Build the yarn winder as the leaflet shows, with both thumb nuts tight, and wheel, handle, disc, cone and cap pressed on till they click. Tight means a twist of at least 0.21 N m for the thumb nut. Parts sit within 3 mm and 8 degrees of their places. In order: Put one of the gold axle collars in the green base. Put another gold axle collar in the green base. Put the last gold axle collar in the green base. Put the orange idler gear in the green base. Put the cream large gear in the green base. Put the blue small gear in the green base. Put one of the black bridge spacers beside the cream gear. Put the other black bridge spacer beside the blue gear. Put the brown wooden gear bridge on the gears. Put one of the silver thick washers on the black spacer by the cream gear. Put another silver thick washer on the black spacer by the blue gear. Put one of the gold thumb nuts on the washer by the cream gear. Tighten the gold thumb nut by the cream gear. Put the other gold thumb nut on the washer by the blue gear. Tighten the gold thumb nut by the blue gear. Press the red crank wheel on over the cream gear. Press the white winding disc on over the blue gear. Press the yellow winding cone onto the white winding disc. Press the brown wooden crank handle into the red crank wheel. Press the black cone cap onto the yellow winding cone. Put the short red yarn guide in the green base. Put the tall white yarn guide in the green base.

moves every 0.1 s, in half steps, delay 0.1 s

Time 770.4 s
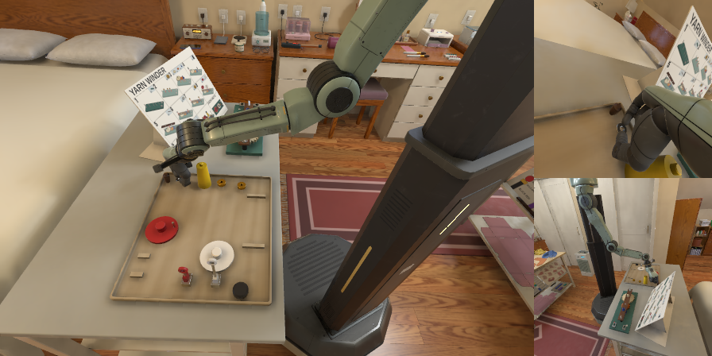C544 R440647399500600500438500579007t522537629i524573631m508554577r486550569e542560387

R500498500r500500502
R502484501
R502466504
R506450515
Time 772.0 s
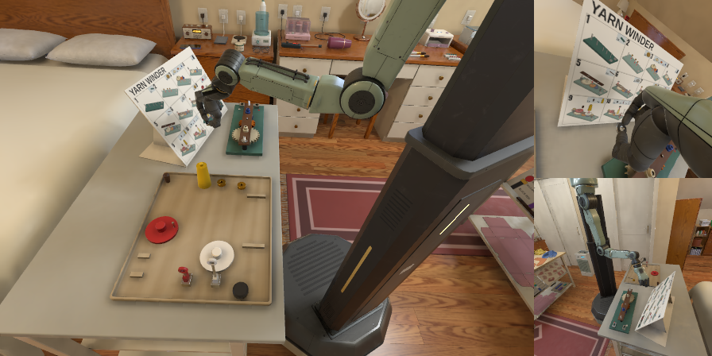C544 R461622446500600499438501579007t522537629i524573631m508554576r486551568e564566396

R543500595
R542502594503500503500
R542504594
R543506595503502500500
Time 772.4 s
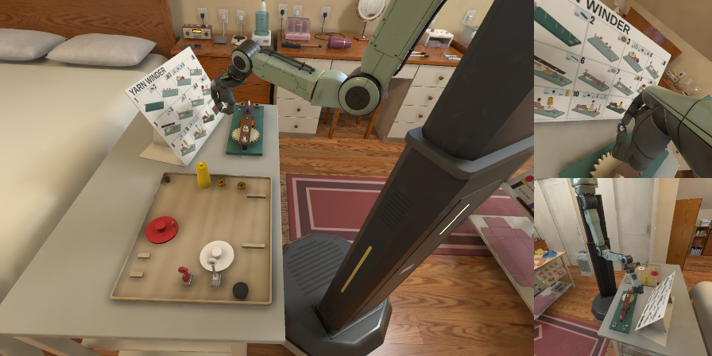C544 R470622467499600500438500578007t522537629i524573631m508554576r486551568e565566400

R542506597
R542512594
R542514594
R541516591
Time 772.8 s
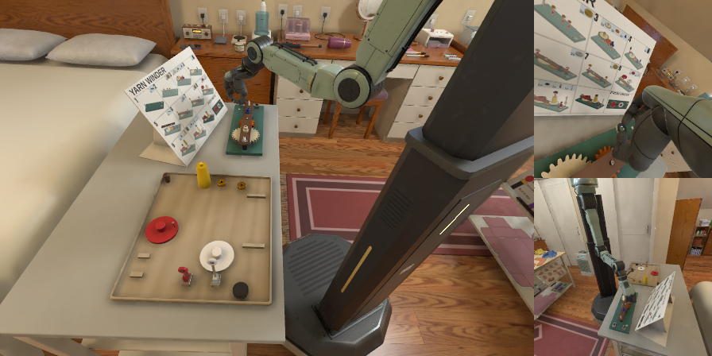C544 R480624488499600500438499579007t522537629i524573631m508554576r486551568e563564407

R540518587
R534524575
R527526561
R518526541
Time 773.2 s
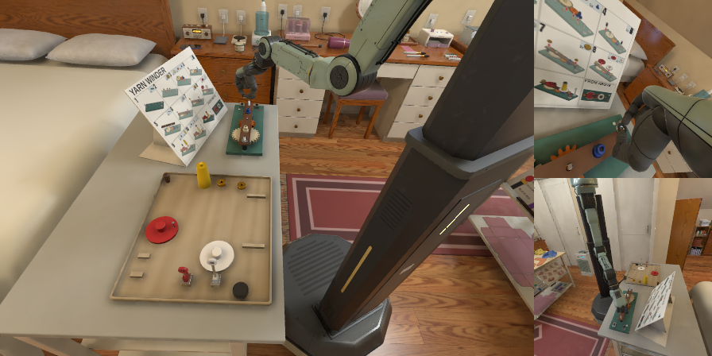C544 R488629508499600500438499579007t522537629i524573631m508554576r486551568e561562417

R509526520
R503516505
R500504500
hold
